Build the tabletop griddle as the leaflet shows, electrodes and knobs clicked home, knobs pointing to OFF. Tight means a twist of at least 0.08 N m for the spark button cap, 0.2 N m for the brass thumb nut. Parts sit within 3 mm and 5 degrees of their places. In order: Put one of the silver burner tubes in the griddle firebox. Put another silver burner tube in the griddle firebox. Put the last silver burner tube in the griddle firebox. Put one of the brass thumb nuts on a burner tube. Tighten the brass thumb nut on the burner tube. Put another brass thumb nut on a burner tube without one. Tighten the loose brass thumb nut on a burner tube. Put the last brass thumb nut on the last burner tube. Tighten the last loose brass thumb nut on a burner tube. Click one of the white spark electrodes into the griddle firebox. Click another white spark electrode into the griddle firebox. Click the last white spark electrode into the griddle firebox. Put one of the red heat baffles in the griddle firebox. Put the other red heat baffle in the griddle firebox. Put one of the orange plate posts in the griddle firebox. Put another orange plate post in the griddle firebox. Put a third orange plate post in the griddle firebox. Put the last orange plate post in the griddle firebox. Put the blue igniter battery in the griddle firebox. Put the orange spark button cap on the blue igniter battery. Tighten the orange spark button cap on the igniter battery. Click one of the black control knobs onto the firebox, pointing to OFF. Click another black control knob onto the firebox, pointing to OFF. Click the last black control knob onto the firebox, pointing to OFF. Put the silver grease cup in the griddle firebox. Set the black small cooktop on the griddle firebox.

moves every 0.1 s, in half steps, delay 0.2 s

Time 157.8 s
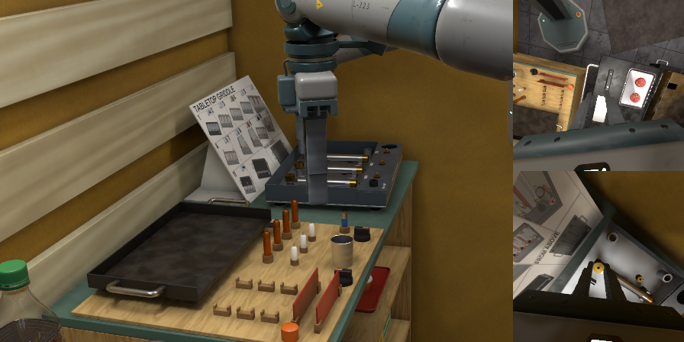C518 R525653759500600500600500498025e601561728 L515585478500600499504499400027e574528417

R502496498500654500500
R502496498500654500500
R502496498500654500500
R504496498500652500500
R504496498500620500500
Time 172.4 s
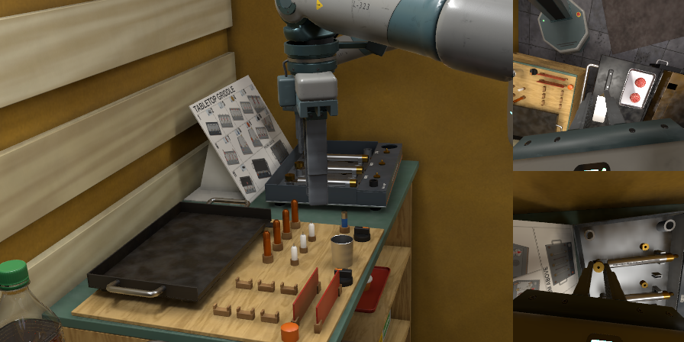C518 R525653759500600500584500446025e601561728 L515585478500600500504500400027e574528417

R502498498500518500500
R502498498500528500500
R502498498500536500500
R502498498500536500500
R502498498500530500500
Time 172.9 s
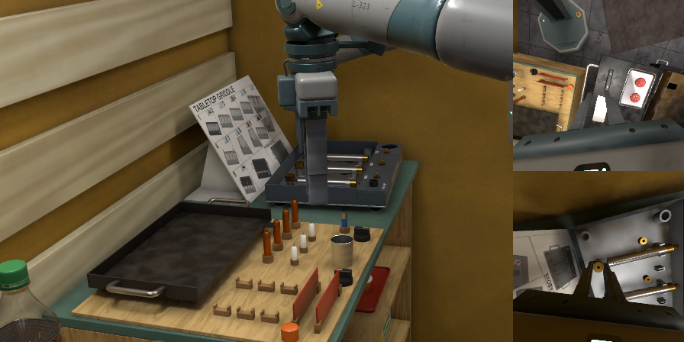C518 R525653759500600500576500434024e600561728 L515585478500600499504499400027e574528417

R502496498500496500500
hold
hold
hold
hold
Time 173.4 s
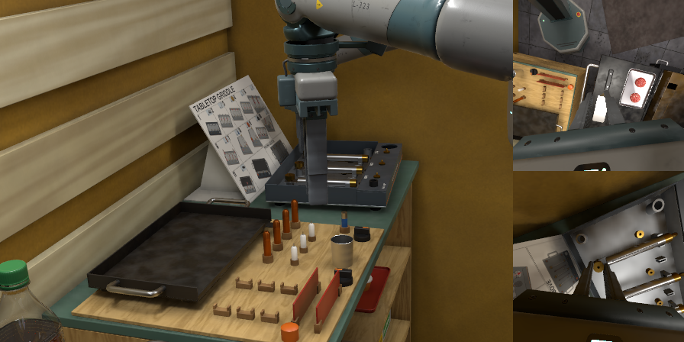C518 R525653759500600500570500428024e600561728 L515585478500600499504499400027e574528417

R502496498500520500500
R502496498500542500500
R502496498500544500500
hold
hold
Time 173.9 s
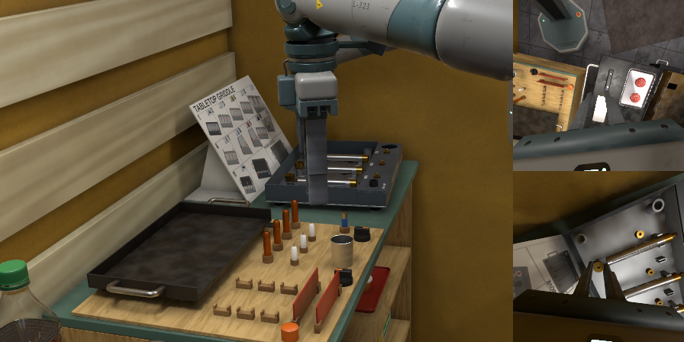C518 R525653759500600500563500422024e600561728 L515585478500600499504499400027e574528417

hold
hold
hold
R502496498500504500516
hold
hold
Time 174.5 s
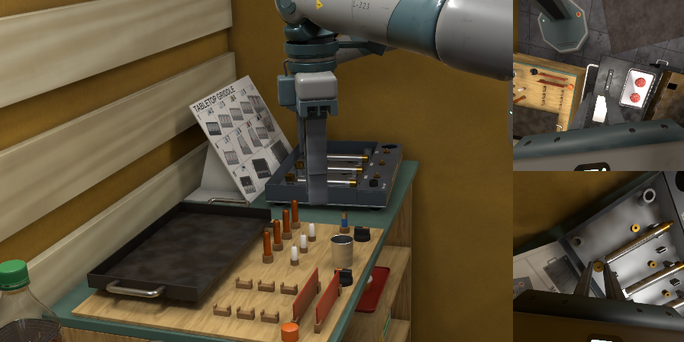C518 R525653759500600500556500417024e600561728 L515585478500600499504499400027e574528417

R502498498
R502490498
R502478498
R503452492
R502424480
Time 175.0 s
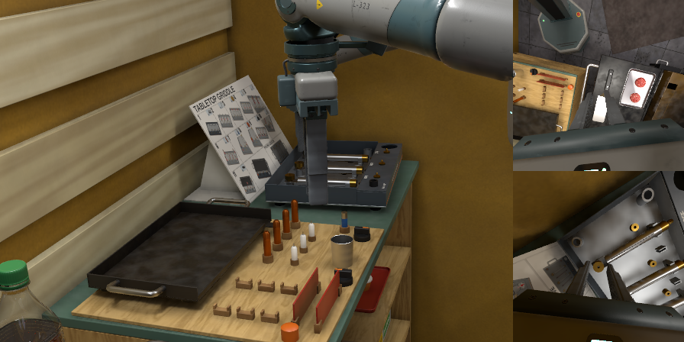C518 R525653759501600500555500416040e600561728 L515585478500600499504499400027e574528417

R504410446500498500500
R502414400500494500500
R500434357500486500488
R498456332500476500500
R499476317500466500500
